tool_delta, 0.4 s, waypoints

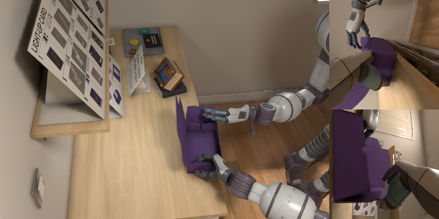R 218 1117 1098, -87 21 44, -48 -56 -67, 65, tips 21 15 153, 30 100 155, 6 100 155. L 158 1231 857, -76 62 20, -13 16 -98, 6, tips 19 -52 152, 30 -78 154, 6 -78 155. Base. Camera 2063, 1 71 71, 100 -1 0

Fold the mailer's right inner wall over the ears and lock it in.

R491477504498505510497t502503500i500500500m499500500 L514498511501492502494t502494498i500503499m500502499 B500500500
